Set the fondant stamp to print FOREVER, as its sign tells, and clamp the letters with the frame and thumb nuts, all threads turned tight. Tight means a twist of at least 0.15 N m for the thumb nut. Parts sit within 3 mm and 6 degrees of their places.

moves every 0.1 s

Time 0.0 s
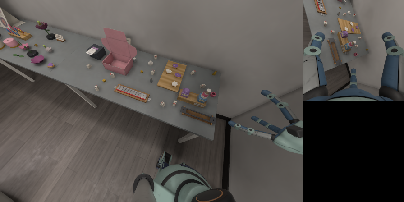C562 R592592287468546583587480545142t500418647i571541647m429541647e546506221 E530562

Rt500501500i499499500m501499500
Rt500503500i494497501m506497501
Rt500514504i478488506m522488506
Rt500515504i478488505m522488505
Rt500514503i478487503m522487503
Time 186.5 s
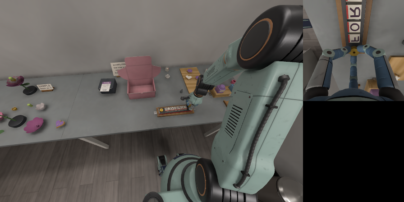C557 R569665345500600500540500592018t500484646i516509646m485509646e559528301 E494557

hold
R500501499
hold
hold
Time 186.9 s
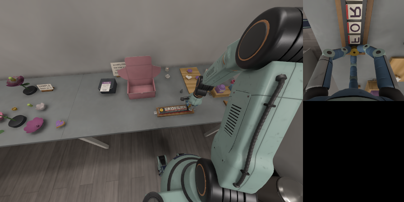C557 R569667345500600500540500592018t500485646i517509646m485509646e559529301 E494557

Rt500505498i493496497m506496497
Rt500499500i499500500m500499500
Rt500498500i502501500m498501500
R500500500t500497500i503502500m497502500
hold
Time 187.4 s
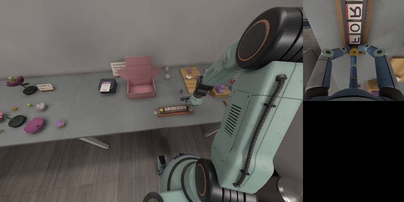C557 R569667345500600500540500592024t500482647i520511647m483510646e559529301 E494557

Rm499501500
Rt500498500i499499500
Rt500498500i498499500
Rt500498500i498500500
Rm499500500
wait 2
R500493501t500505500i495497500m504498500
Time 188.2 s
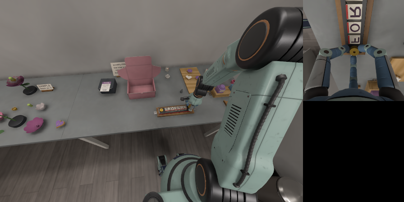C557 R569666345500600500540500592027t500479647i519511647m481511647e559529301 E494557

R500487502500496500500
R499491501500479500500t500505500i495497500m504498500
R499497501500460501500t500504500i496498500m504497500
R500500500499452501500t500503499i496498498m503498499
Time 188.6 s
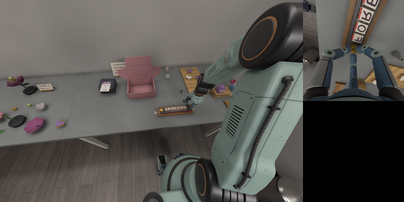C557 R569663346500600500500500600014t500485647i513508647m486508647e559527299 E494557

R501500500499450500500t500506497i492495496m508495496
R500500500500451500500t500502499i497498499m503499499
R500500500500450500500t500505498i494496497m506497497
R500500500500450500500t500507497i491495495m509495495
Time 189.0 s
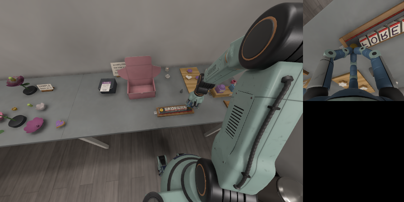C557 R569663346500600500432500573001t500490644i507504644m492505644e559527299 E494557

R500500500500450500500t500497502i504502502m497502502
R500500500500450500500
R500500500500451500500t500496502m496503503
R500500500499450500500
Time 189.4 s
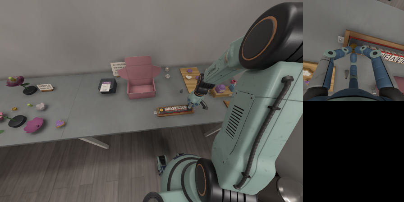C557 R569663346500600500400500506010t500487646i511506646m489507646e559527299 E494557

R500500500499451500500
R500500500500451501500
R500500500500451501500
R500500500500449500500
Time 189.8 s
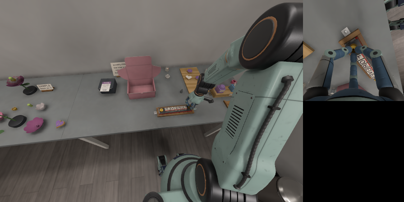C557 R569663346500600500424500436010t500487646i511506646m489507647e559527299 E494557

R500501500500453500500
R500505500500472500500
R500509500500494500500
R500507500500521500500
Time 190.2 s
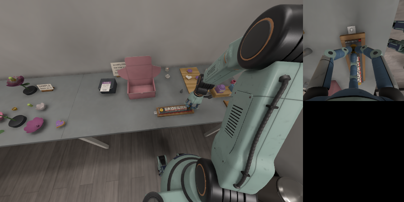C557 R569664346500600500445500416010t500487646i512506646m489507646e559528300 E494557

R500506500500544500500
R500506500500553499500m499500501
R500505500500555499500i500502501
R500505500500555500500
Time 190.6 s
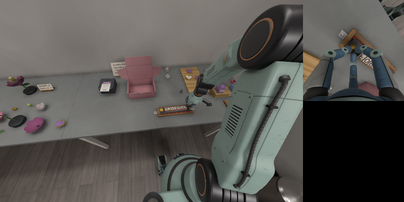C557 R569664346500600500402500479010t500487646i512505646m489506646e559528300 E494557

R501505500500555500500
R501505500500556499500i500503502m498501502
R500505500500555499500
R500505500500554500500
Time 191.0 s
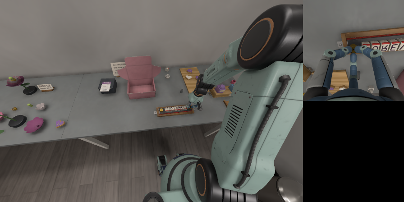C557 R569664346500600500418500557009t500487646i511505646m489506646e559528300 E494557

R501506500500555500500i500504502
R501506500500556500500
R500506500500556500500m498502502
R500506500499555500500i500505502
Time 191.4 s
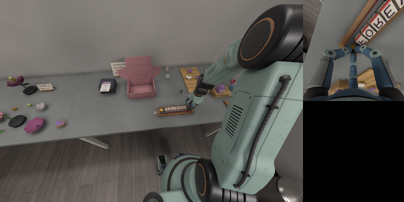C557 R569664346500600501486499599009t500487646i511505646m489506646e559528300 E494557

R500505499499555500500m498502502
R500506499500554500500i501506502
R500506500500555500500m498502502
R500506500499556500500
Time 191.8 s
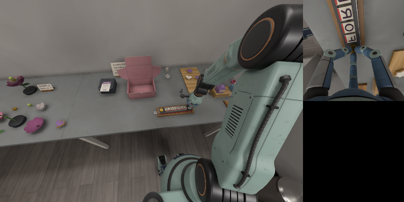C557 R569664346500600501562500578010t500487646i511506646m489506646e559528300 E494557

R500506500499555500500
R500506500500556500500i502506502
R500506500500555500500
R500506500500555500500
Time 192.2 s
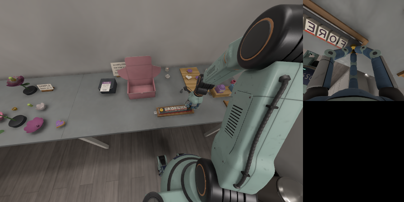C557 R569664346500600500600500507010t500487646i511506646m489507647e559528300 E494557

R500506500500555500500i502506502m497502502
R500506500500555500500
R500506500500555500500i502507502
R500506500500555500500
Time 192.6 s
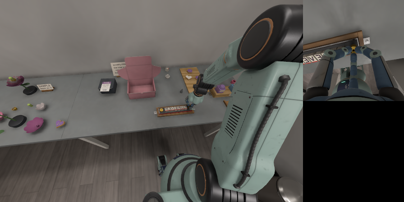C557 R569664346500600500574500432010t500487646i511507647m489507647e559528300 E494557

R500506499500555500500i503506502
R501506499500555500500
R501505499500552500500
R500505499500533500500m497501502
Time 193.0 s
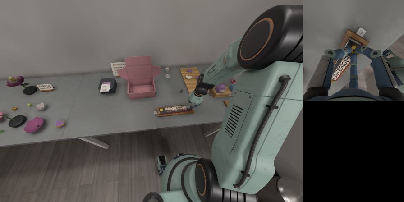C557 R569664346500600500507500400011t500487646i511507647m489507647e559528300 E494557

hold
Ri503505502
Rm496500502
hold
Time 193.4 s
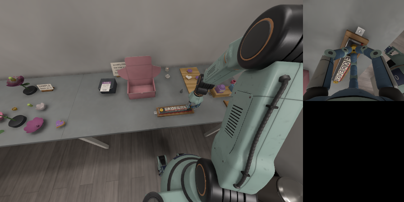C557 R569664346500600500503500400011t500487646i511507646m489507646e559528300 E494557

R500501499
R500497499500497500500i503504502
R500497500500480500500i500498499
R500499500500461500500i498496498m501500499
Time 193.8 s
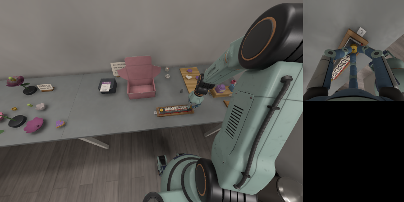C557 R569663346500600500524500403015t500487646i513510648m485507648e559527299 E494557

R500500500500452500500
R500500500500449500500i499497499m503500498
R500500500500449500500
R500500500500449500500m501500500
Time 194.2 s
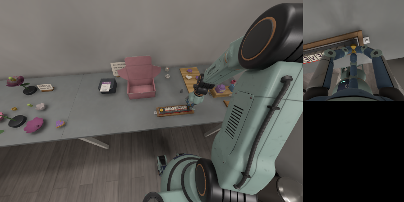C557 R569663346500600500585500448011t500487646i512507646m489507646e559527299 E494557

R500500500499450500500
R500500500499451500500
R500500500500449501500
R500500500500450501500
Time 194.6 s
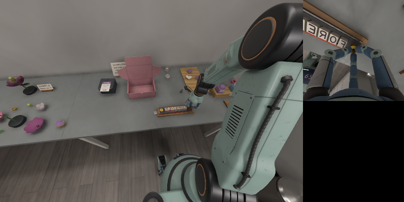C557 R569663346500600500598500521011t500487646i512507646m489507647e559527299 E494557

R500500500500450500500
R500500500500449500500
R500500500499450500500
R500500500499450500500
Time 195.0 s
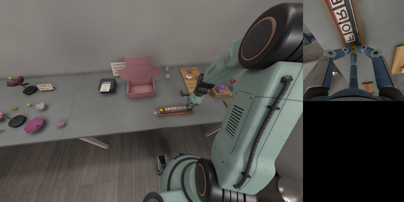C557 R569663346500600500555500583011t500487646i512507646m489507647e559527299 E494557

R500501500500449501500
R500500500500450501500
R500500499500450500500
R500500500500449500500
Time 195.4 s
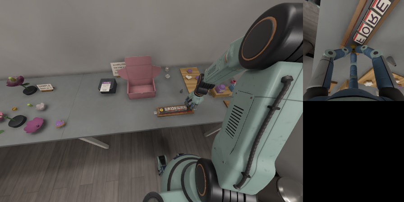C557 R569663346500600500482500598011t500487646i512507646m489507647e559527299 E494557

R500500500500449500500
R500500500500450500500
R500500500499449500500
R500501500499452500500
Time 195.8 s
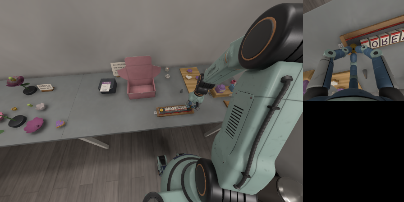C557 R569663346500600500419500558011t500487646i512507646m489507647e559527299 E494557

R500505500500471500500
R500508500500494500500
R500506500500520500500
R501504500500540500500i500501501
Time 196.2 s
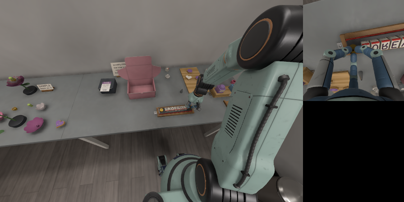C557 R569664346500600500422500562011t500487646i512505645m488507647e559528301 E494557

R501504500500550499500
R501504500500552499500i499503502
R501504500500552500500
R501504499500553500500m500498499
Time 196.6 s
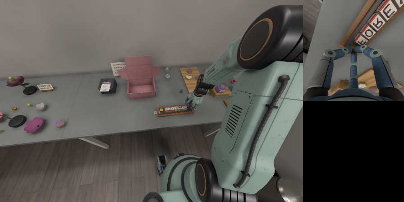C557 R569664346499600500486500599011t500487646i512505646m488508647e559528301 E494557

R501504499500552499500i499504502
R501504499500552499500
R501504499500551500500i499505502m501498499
R501504499500552500500
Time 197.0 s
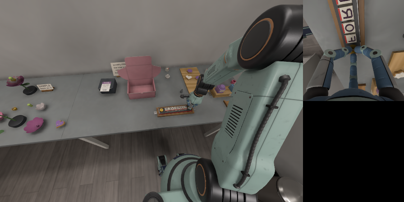C557 R569664346499600501559500580011t500487646i511505646m487507647e559528300 E494557

R501504499499552499500i500505502m502498499
R500504499499552499500i500506503m502498499
R500504499500551500500
R500504499500552500500i501506503m503498499
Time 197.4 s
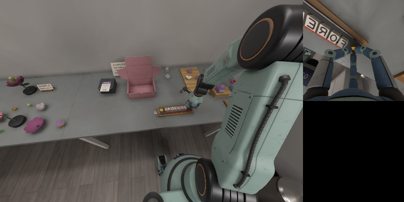C557 R569664346500600501599500516011t500487646i510506646m486507647e559528300 E494557

R500505498499553500500m504497499
R500505498499552500500
R500505499500552500500i502506502m504497498
R500505499500552500500
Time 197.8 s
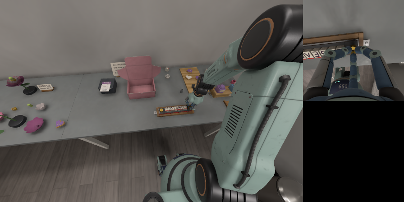C557 R569664346500600501582500442011t500487646i511506646m487507647e559528300 E494557

R499505499499552500500i503506502m505497497
R499505499499552500500
R500504499500552500500i502506503
R500504500500548500500
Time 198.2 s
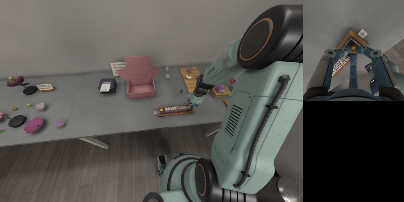C557 R569664346501600500518500402011t500487646i511507646m487507647e559528300 E494557

R500504500500530501500
R499504500500511501500m505497497
Ri503505503
Rm506496497
hold
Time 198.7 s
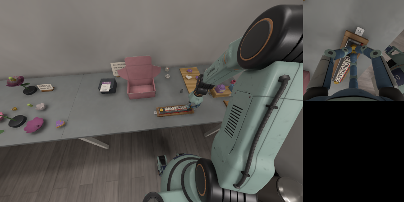C557 R569664346500600500501500400011t500487646i512507647m488507647e559528300 E494557

R500501500
R500497500500497500500
R500497499500479500500m503499499
R500498499500460501500i499498498m497502501
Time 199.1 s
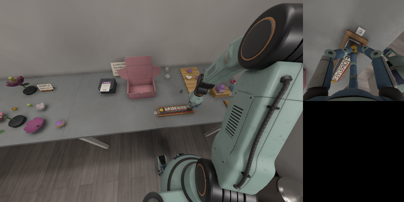C557 R569663346500600500515500401010t500487646i514511649m493504645e559527299 E494557

R500500500500452501500i498496498m496503502
R500500501500450500500i498496498
R500500500500449500500
R500500500499449500500
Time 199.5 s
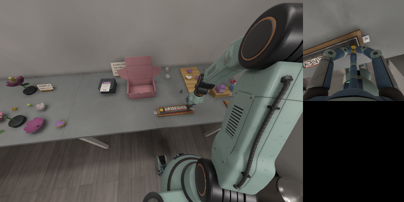C557 R569663346500600500579500439011t500487646i512507647m489507646e559527299 E494557

R500500500499450500500
R500500500500449500500
R500500500500449501500
R500500500500449501500
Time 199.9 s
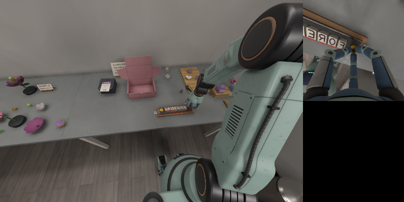C557 R569663346500600500599500511010t500487646i512507647m489507646e559527299 E494557

R500500500500448500500
R500500500500449500500
R500500500499450500500
R500500500499450500500
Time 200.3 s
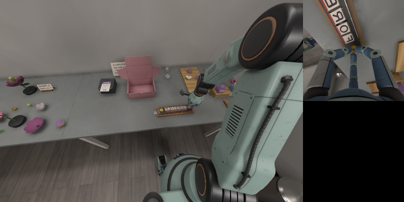C557 R569663346500600500564500577010t500487646i512507647m489507646e559527299 E494557

R500500500500448500500
R500500500500449501500
R500500500500449500500
R500501500500448500500
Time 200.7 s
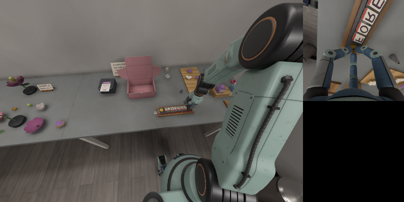C557 R569663346500600500490500600010t500487646i512507647m489507646e559527299 E494557

R500501500499449500500
R500500500499450500500
R500500500500450500500
R500501500500453500500
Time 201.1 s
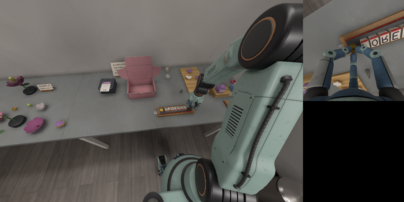C557 R569663346500600500424500564010t500487646i512507647m489507646e559527299 E494557

R500504500500471500500
R500507500500493500500
R500506500500519500500
R501505500500541500500
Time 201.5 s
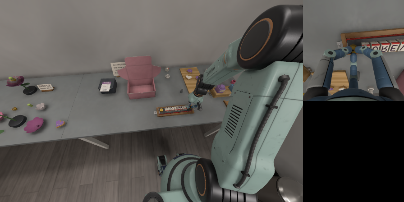C557 R569665346500600500416500554010t500487646i511506646m488507647e559528301 E494557

R501504500500550500500i501501501
R501504500500551500500m500499500
R501504500500552499500i501502502
R501504500500552499500
